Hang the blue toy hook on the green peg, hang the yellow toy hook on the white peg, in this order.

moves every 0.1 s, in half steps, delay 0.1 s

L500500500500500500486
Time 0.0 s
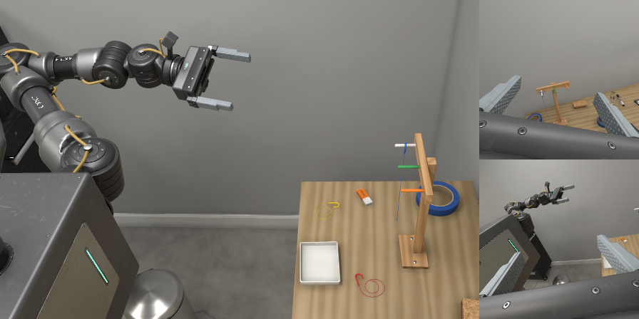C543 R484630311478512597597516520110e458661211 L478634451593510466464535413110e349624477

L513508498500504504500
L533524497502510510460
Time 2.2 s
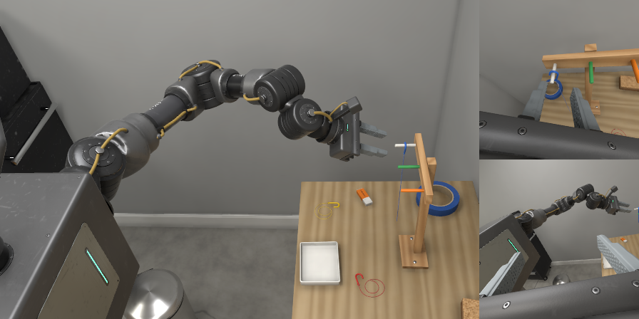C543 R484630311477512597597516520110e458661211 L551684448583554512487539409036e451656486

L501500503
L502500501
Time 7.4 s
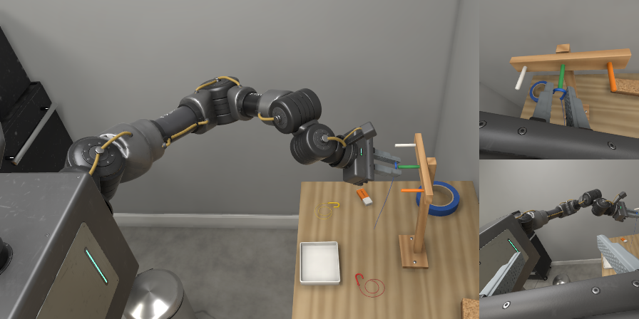C543 R484630311478512597597516520110e458661211 L559691435583554511487539409019e462664478

L532504494
L514506498501500498517
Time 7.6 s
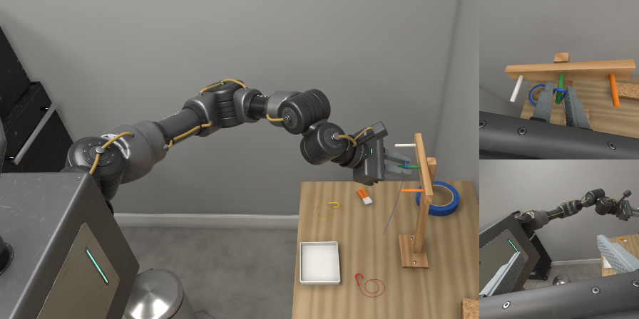C543 R485630311478512597596517520110e458661211 L563692434584554511487539409019e464665476

hold
L499502502
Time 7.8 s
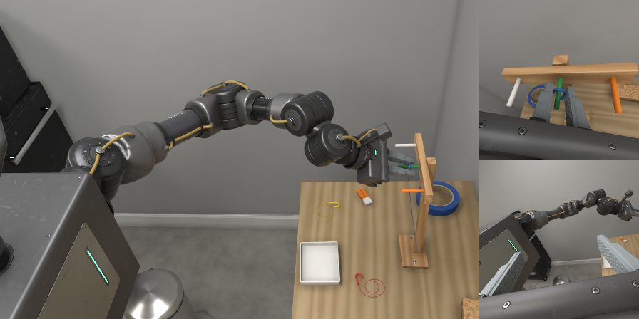C543 R484630311477512597596516520110e458661211 L563692435584553512487540409019e464665476

hold
hold
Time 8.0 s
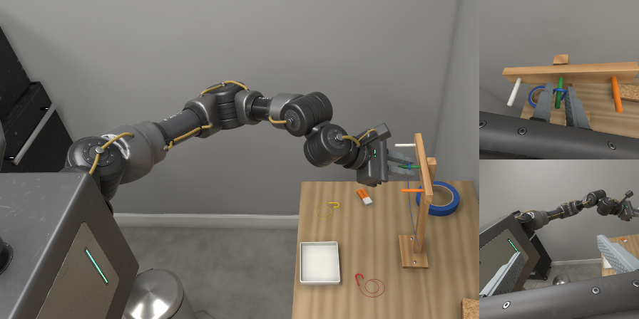C543 R484630311477512597597516520110e458661211 L563693435584553512488540409019e464665476

hold
hold
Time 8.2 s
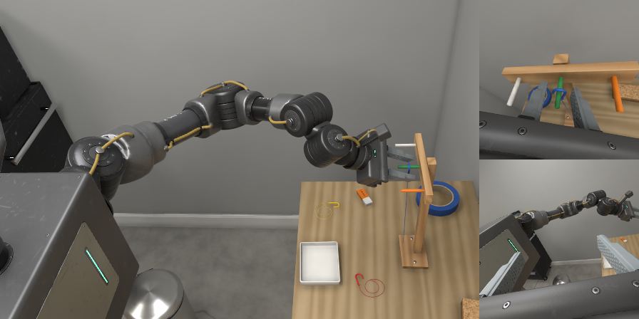C543 R484630311477512597596516520110e458661211 L563693435584553512487540409036e464665476

hold
hold
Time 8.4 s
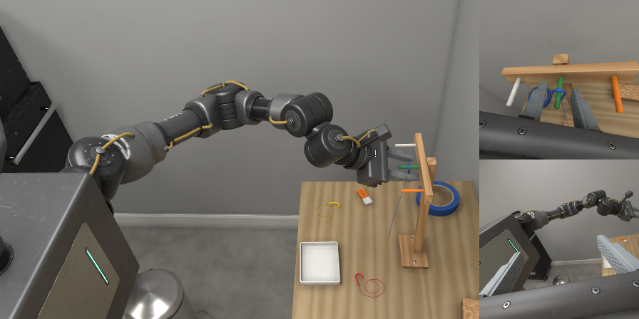C543 R484630311477512597596516520110e458661211 L563693435584553512487540409036e464665476

hold
hold
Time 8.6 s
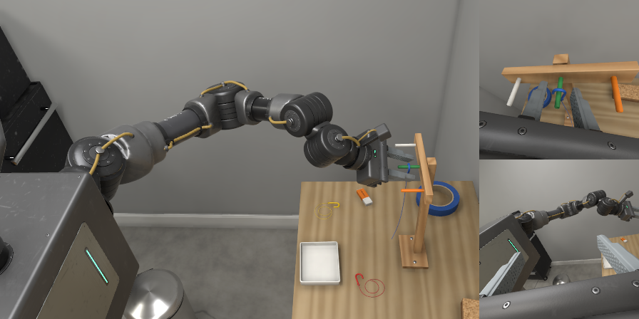C543 R484630311477512597597516520110e458661211 L563693435584553512488540409036e464665476

hold
hold
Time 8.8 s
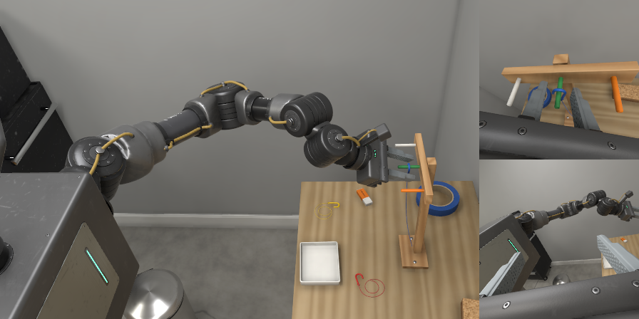C543 R484630311477512597596516520110e458661211 L563693435584553512487540409036e464665476

hold
hold
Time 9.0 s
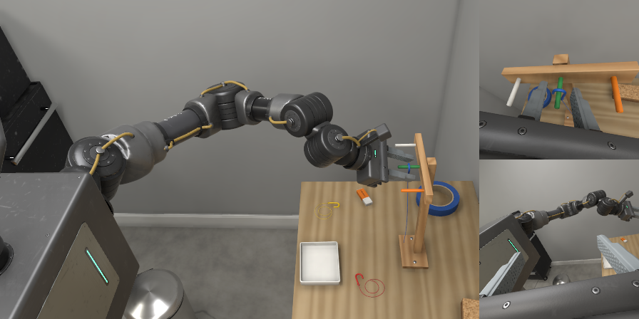C543 R484630311477512597596516520110e458661211 L563693435584553512488540409036e464665476

hold
hold
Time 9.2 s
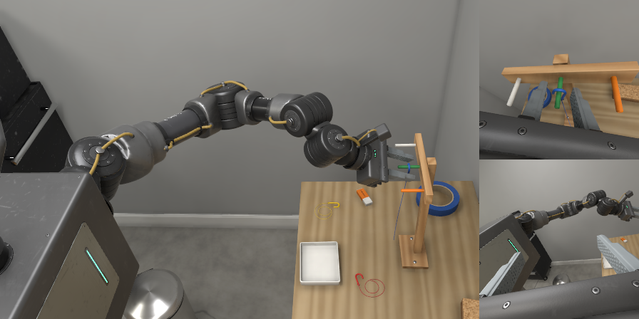C543 R484630311477512597596516520110e458661211 L563693435584553512488540409036e464665476

hold
hold
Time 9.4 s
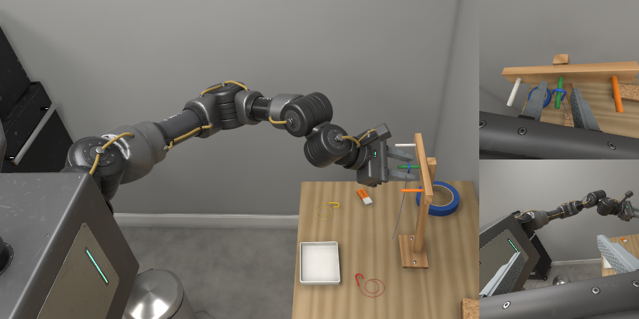C543 R484630311477512597596516520110e458661211 L563693435584553512488540409036e464665476

L476492499
L450486501499500502500
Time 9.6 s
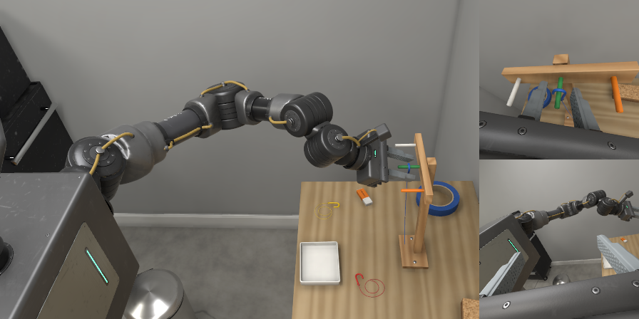C543 R484630311477512597596516520110e458661211 L563693435584553512487539409036e464665476

L432484505496502503500
L428492512494504508500
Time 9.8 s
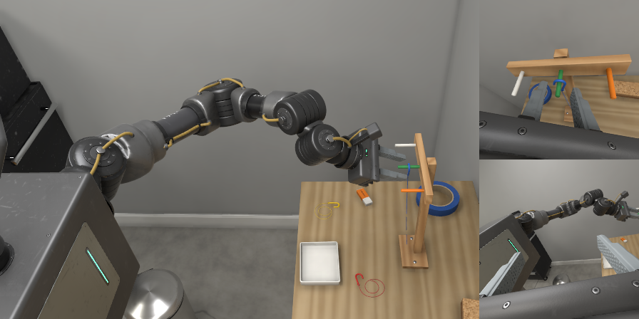C543 R484630311477512597596516520110e458661211 L555691435584554510487538409036e461663479

L426516533489506512500
L428544555485508515500
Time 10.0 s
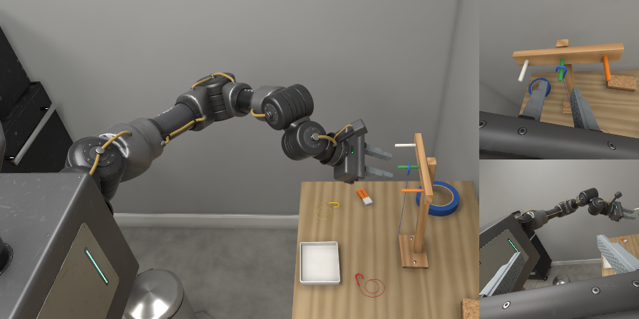C543 R484630311477512597596516520110e458661211 L548691437582557507484535408036e455660483

L434564569485508515500
L441570573487508511500
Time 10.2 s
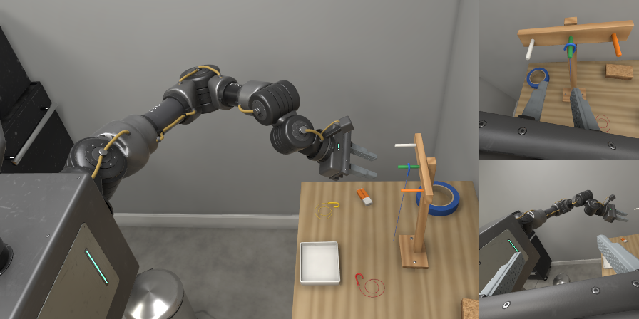C543 R484630311477512597596516520110e458661211 L543696442579561503481530407036e450659487

L446576573487504507500
L452576570488502505500
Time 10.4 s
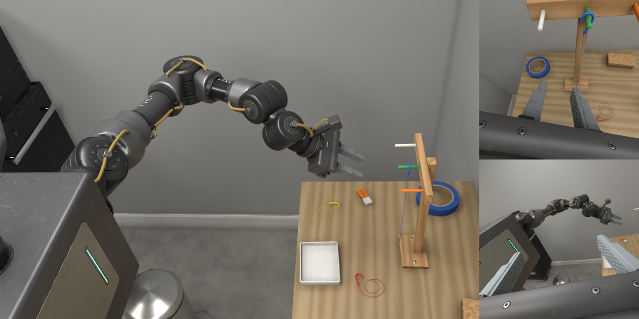C543 R484630311477512597596516520110e458661211 L537703450577564499477526406036e439654492

L453580568490500506500
L456584567490500506500
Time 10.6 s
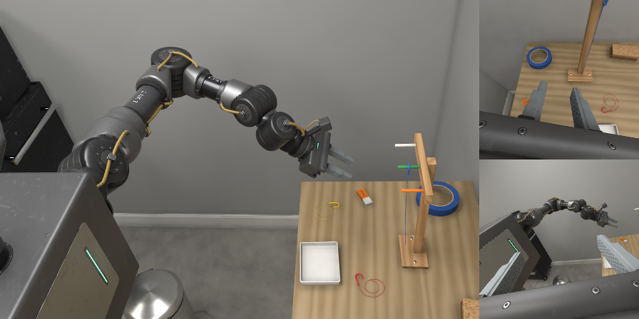C543 R484630311478512597597516520110e458661211 L531713458576565496477520405036e429647496

L455588564489498503500
L456588563489498503500
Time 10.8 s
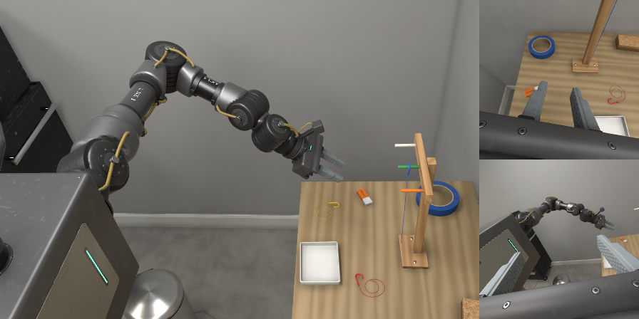C543 R484630311478512597597516520110e458661211 L528720463574566494477517404036e427646497

L458590559489496503500
L461594556487494502500
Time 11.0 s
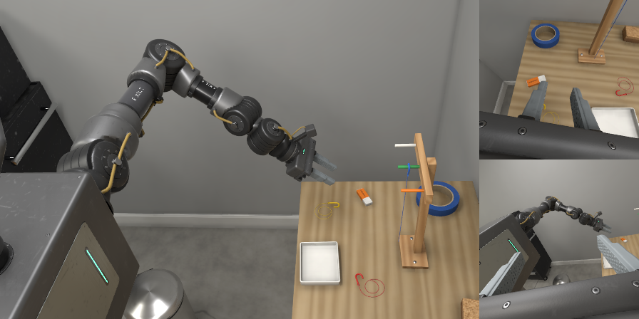C543 R484630311477512597596516520110e458661211 L523729470574567492477513404036e425645497

L467596550488492501500
L475592543487490500500
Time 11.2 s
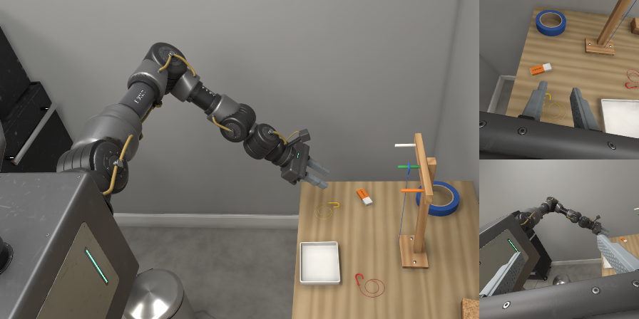C543 R484630311477512597597516520110e458661211 L519739475573567490479509403036e425647497

L487580529487490500500
L499558515489490499500
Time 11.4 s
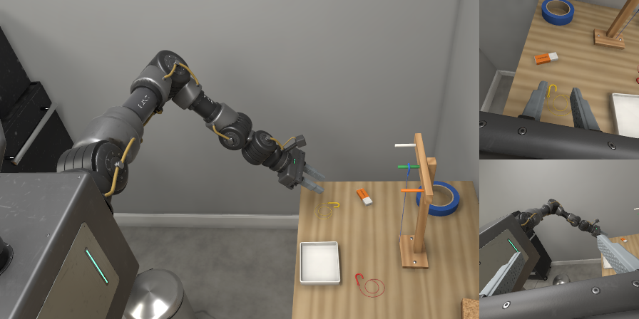C543 R484630311478512597597516520110e458661211 L517748480574567490483504402036e426652496

L503530506494494499500
hold
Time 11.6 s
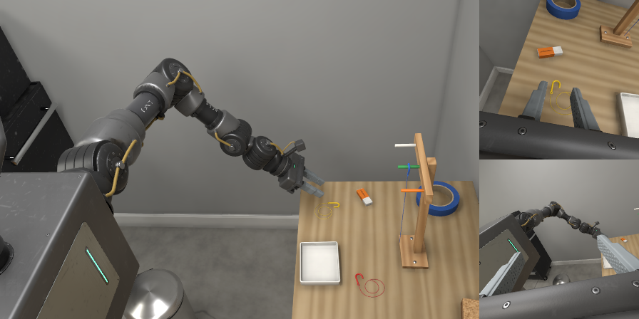C543 R484630311478512597597516520110e458661211 L517753481574566490486500401036e426657495

hold
hold
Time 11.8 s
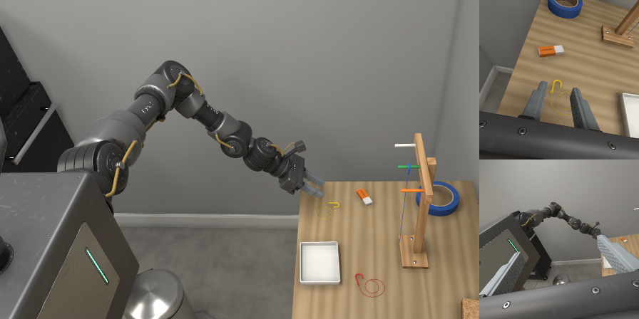C543 R484630311477512597596516520110e458661211 L518754481574566489486500401036e427659495

hold
L517520498500498500500
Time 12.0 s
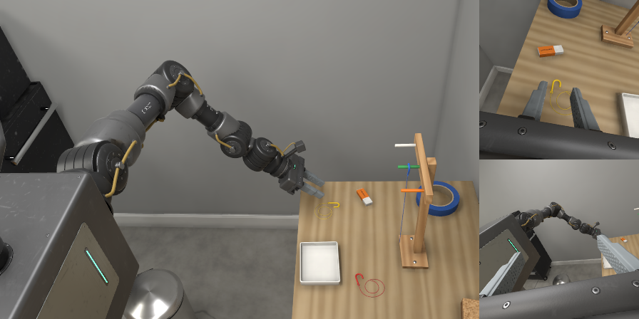C543 R484630311477512597597516520110e458661211 L517754481574566490486500401036e427659495

L532540494500498500496e522544484
L539548491
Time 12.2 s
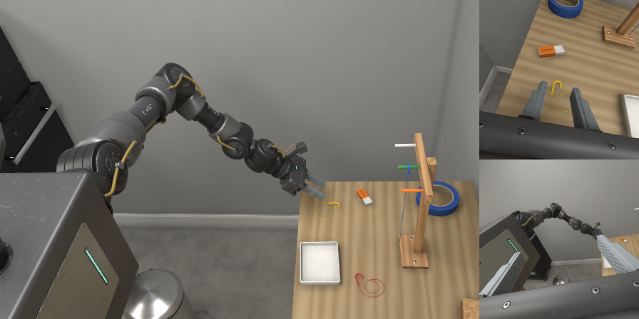C543 R484630311478512597597516520110e458661211 L520758480575566490487500401036e429664494

L538544493
L525538495499498502500
